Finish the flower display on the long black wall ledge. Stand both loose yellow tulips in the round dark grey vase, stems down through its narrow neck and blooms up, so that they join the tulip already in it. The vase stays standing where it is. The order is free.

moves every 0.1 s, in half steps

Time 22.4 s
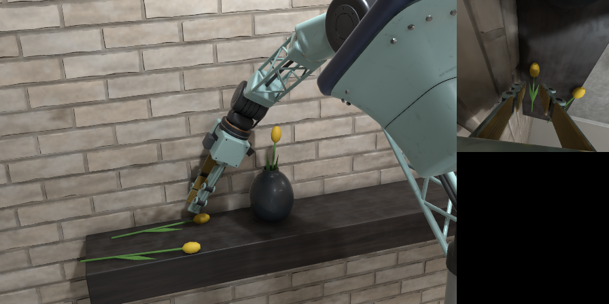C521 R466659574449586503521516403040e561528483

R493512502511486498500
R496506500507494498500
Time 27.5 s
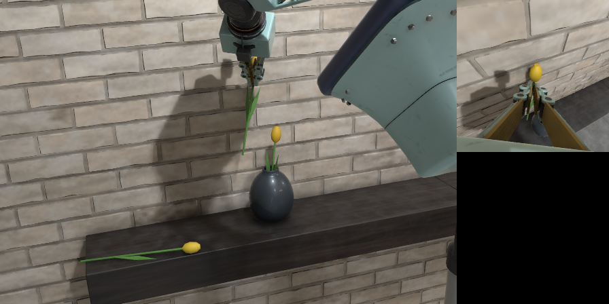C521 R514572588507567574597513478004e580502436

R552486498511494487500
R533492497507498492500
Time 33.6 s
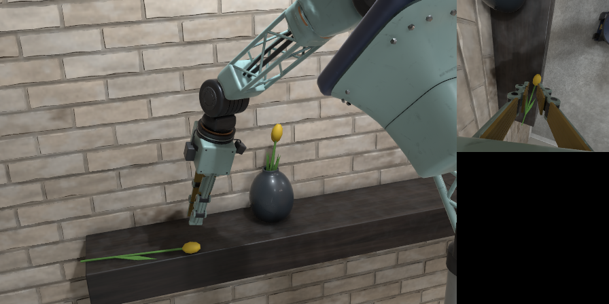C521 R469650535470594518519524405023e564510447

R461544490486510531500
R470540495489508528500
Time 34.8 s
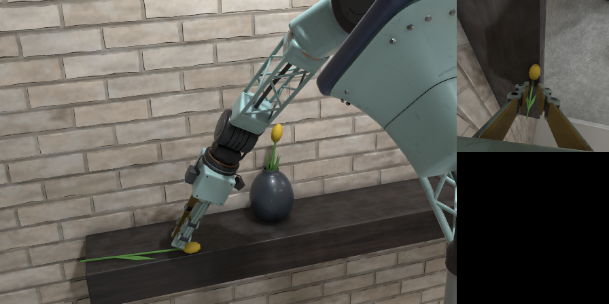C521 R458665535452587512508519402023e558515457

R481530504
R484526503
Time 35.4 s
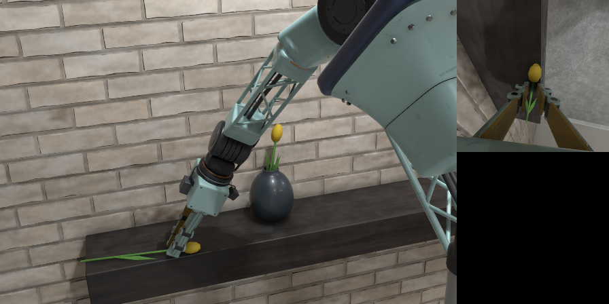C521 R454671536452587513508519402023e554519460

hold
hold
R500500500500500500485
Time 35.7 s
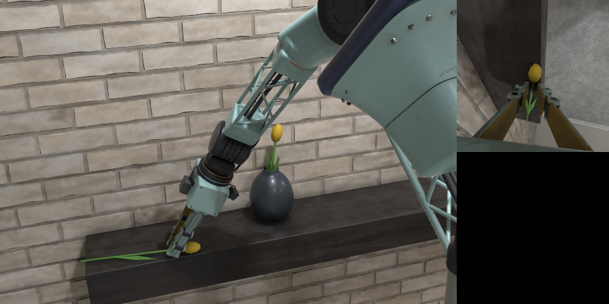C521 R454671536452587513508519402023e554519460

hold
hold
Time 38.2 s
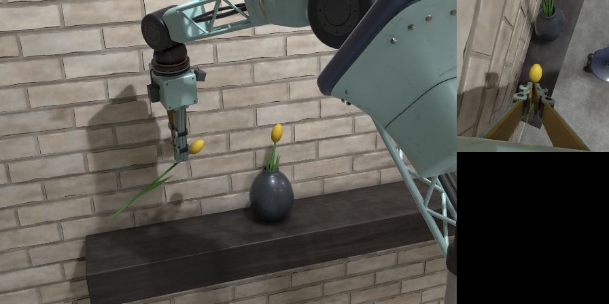C521 R462611555501597524542522412004e548519455

R521426557513488464500
R523430558513490464500
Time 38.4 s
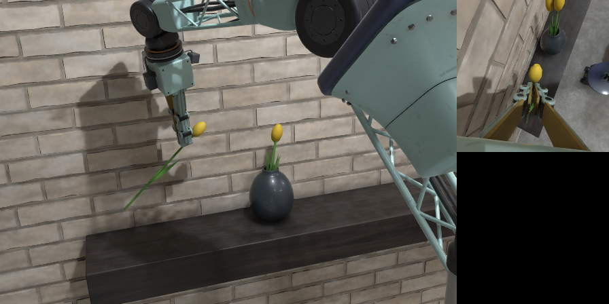C521 R464602561511595528548520415004e543523459

R525434559513490464500
R528436556513488464500
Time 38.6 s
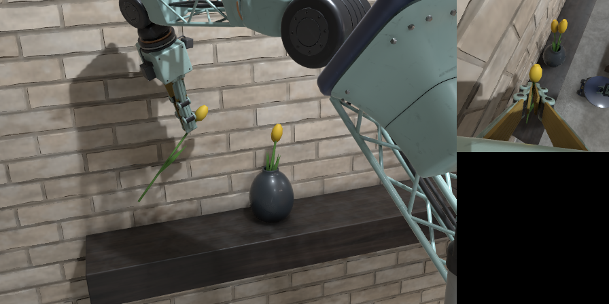C521 R467595568521592532554517417004e538528462

R529438554514488463500
R531442553514488463500
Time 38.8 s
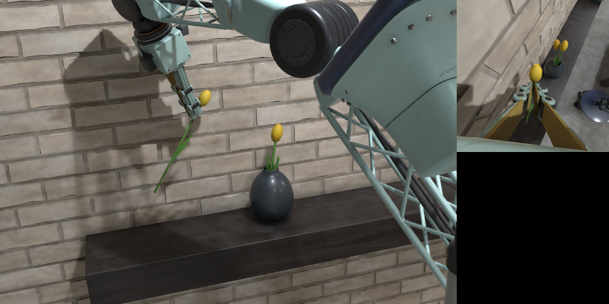C521 R471587574530588537560513421004e533532465

R535446549514488463500
R539448545514488463500
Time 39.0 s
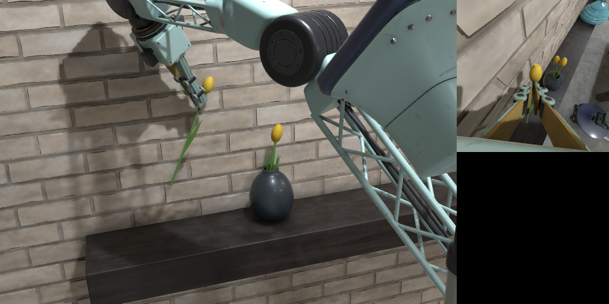C521 R475581579539582542565508424004e529536468

R543448540515488465500
R549452535513488464500
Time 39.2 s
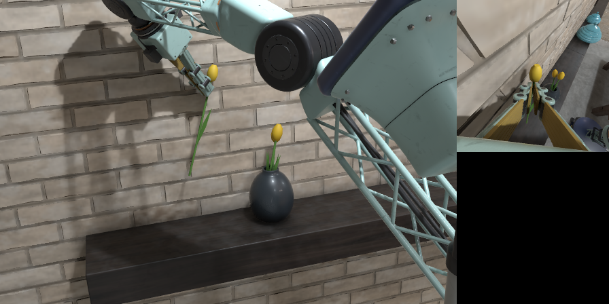C521 R479576584546575547568504427004e528537468

R557456526513486464500
R562460517513486464500
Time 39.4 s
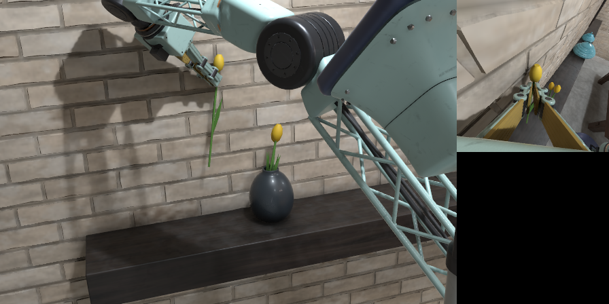C521 R485571587553566553572498431004e529535467

R568464502512488468500
R566474491507490475500
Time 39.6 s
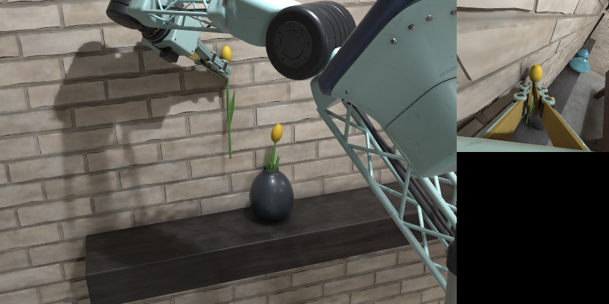C521 R493566587558556559575492434004e534530462

R552484486504494482500
R533492487502496490500
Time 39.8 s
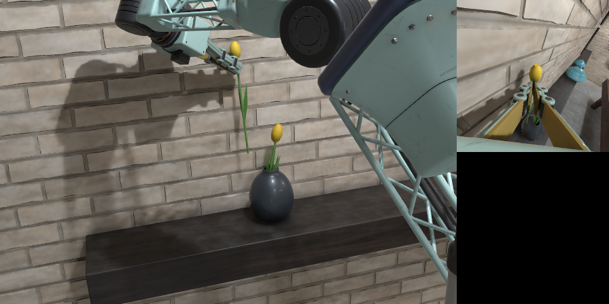C521 R499564586560550562576489436004e539525458

R515500493
R507502498
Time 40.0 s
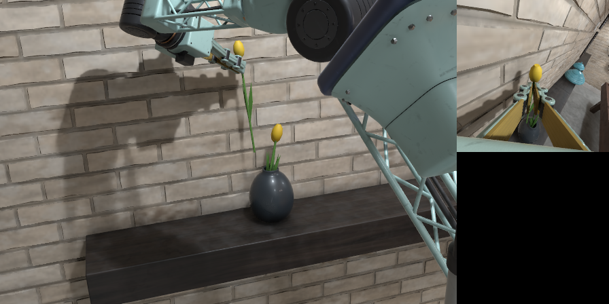C521 R501564585560549563576487437004e541523456

hold
R500500500
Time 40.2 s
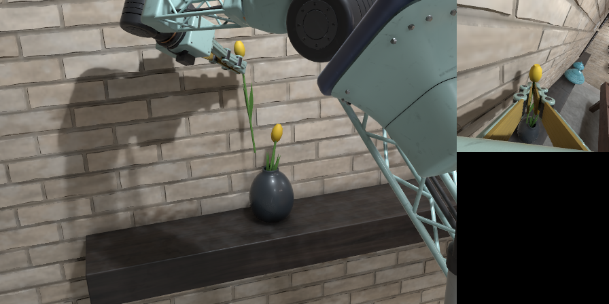C521 R501564585561550562576487436004e540523456

R501500498
R509500493500496500500
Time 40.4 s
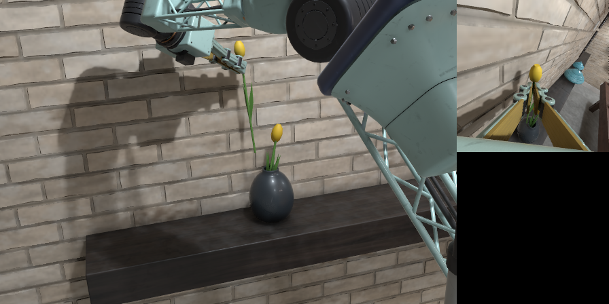C521 R501564585561550562576487436004e540523456

R523500485502492501500
R534502477503486503500
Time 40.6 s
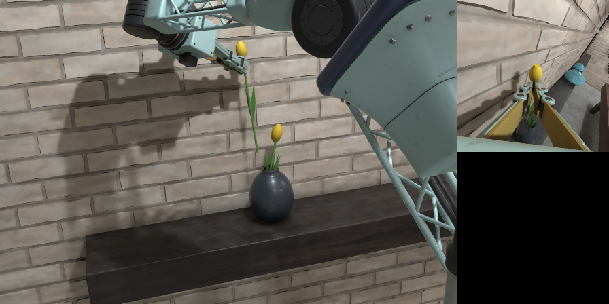C521 R504564584560548564577487438004e544520453

R540512468500482504500
R538526467498482506500
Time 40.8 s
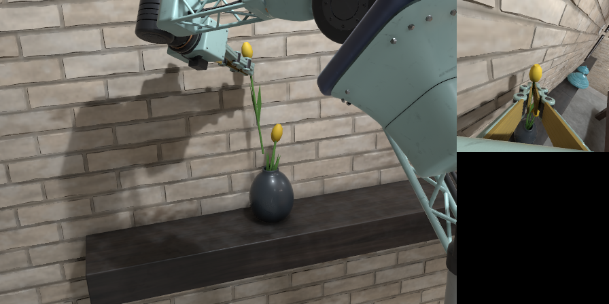C521 R508566580555547569582489443004e552514447

R531536473498484506500
R521546484
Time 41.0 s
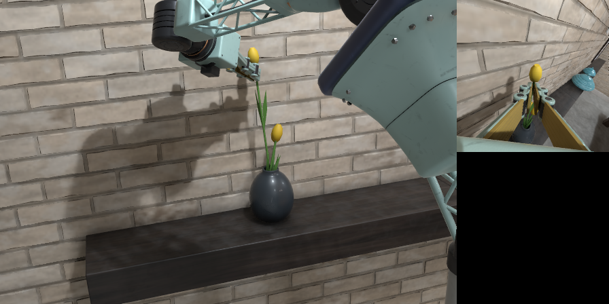C521 R511570577549547573586490449004e559509441

R512552492497498503500
R505560498
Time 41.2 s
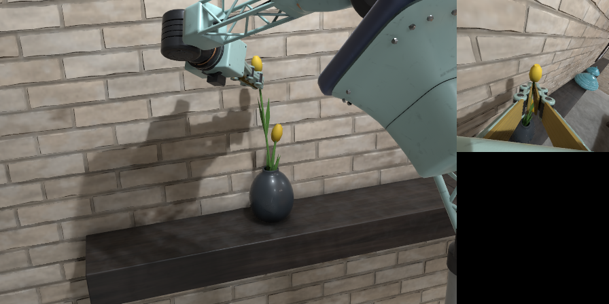C521 R513575576547548574586491450004e561508440

R505564498
R504570495
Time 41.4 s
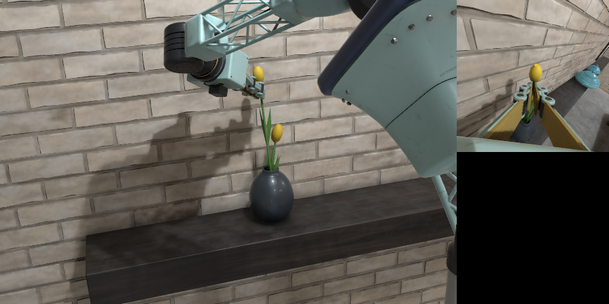C521 R514582576548548574586491450004e560509441

R505578493
R505578498496500500500
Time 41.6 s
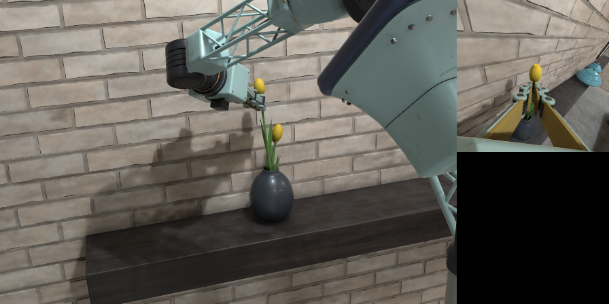C521 R514591575548548574586491450004e558510442

R504576501
R503568503494500500500
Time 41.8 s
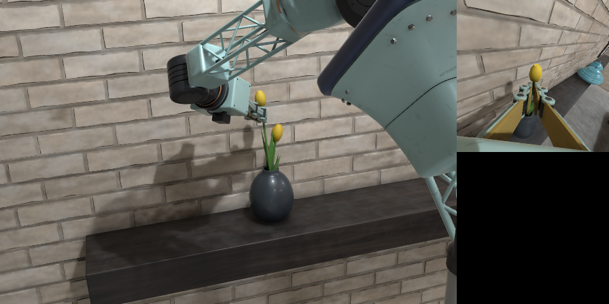C521 R515599576548548573586490450004e556511444

R500560504
R500546504496500500500
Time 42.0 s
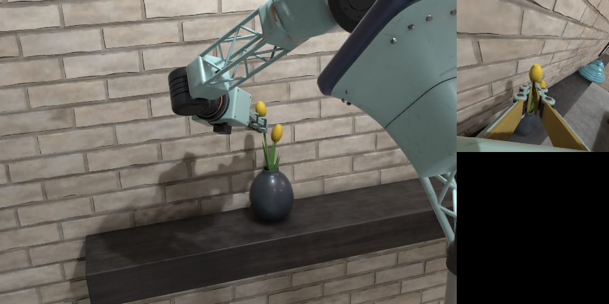C521 R515606576548549573586489450004e554513446

R501536503496500499500
R502524501
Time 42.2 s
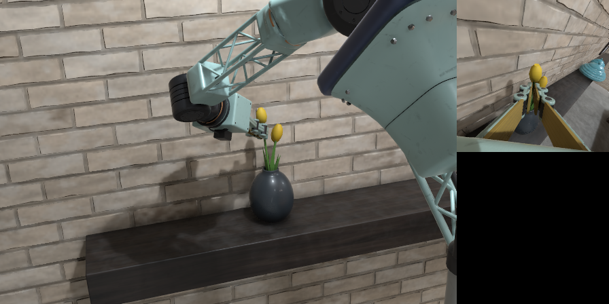C521 R515610576549550572586488450004e553514447

R500514500500500500500
R502506501
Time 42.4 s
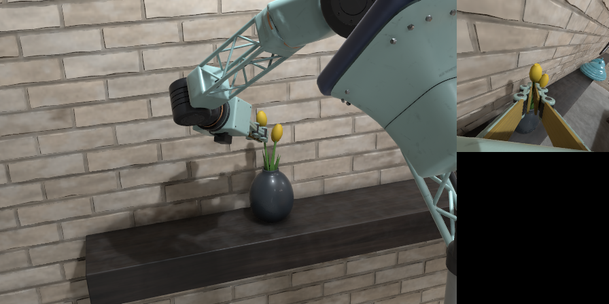C521 R515612576548550572586488450004e553514447

hold
hold
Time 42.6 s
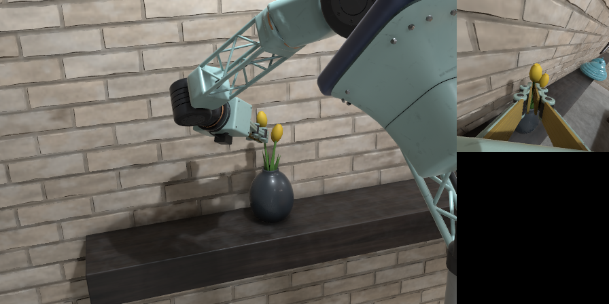C521 R515612576548550572586488451004e553514448

hold
R500500500500500500532
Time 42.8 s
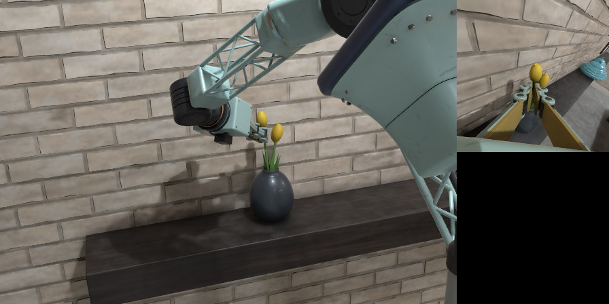C521 R515612576548550572586488450004e553514448

hold
hold
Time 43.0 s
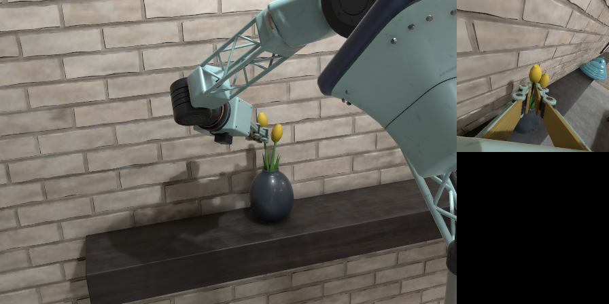C521 R515612577548551571586488450015e553514448

hold
hold
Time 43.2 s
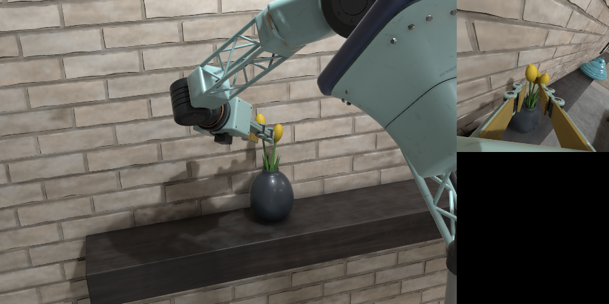C521 R515612576548551571586488450038e553514448

hold
R498498495
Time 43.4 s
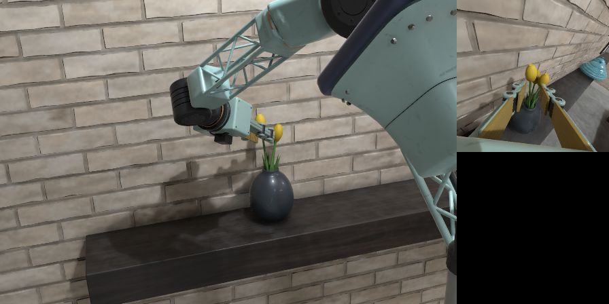C521 R515612576548551571586488450038e553514448

R487496482
R475494465
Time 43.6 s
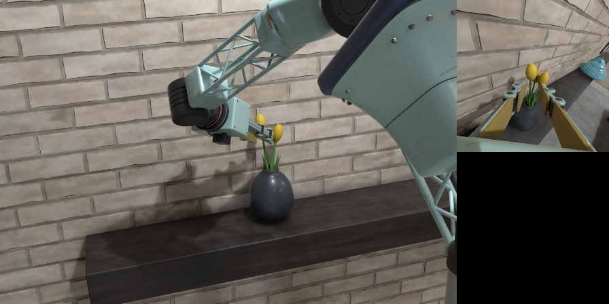C521 R513612574548551572586488451038e553514447

R462492443
R451490426
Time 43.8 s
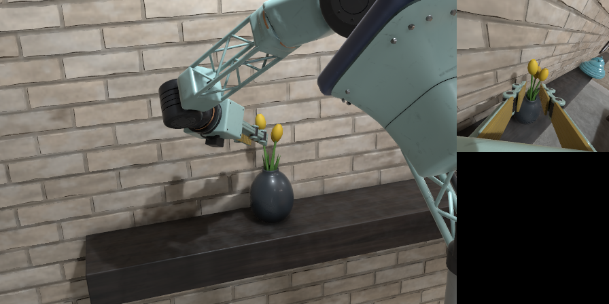C521 R509611567548550572586488451038e551513444

R445484419
R446482422
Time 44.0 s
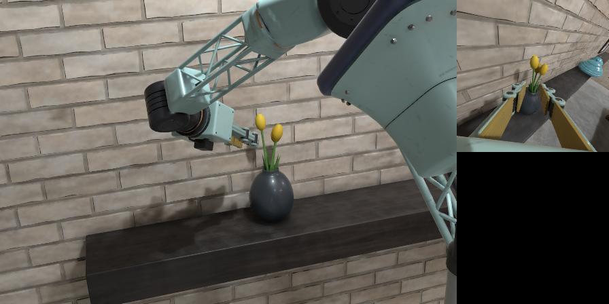C521 R502609558548550572586488451038e550513439

R458482437
R469484456
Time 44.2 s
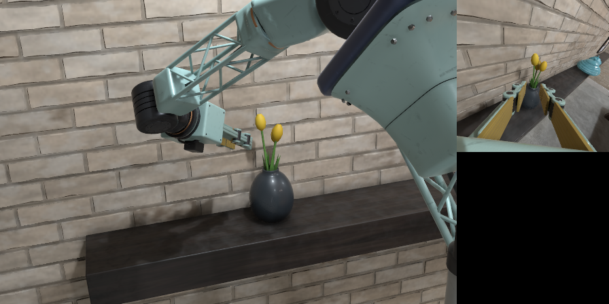C521 R498607551548550572586488451038e548512436

R484492479498502499500
hold
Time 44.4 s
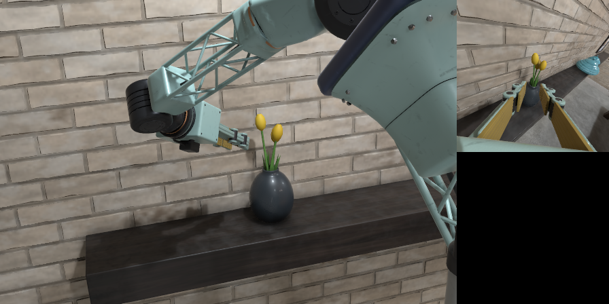C521 R497606549548550572586488451038e547512435

hold
hold
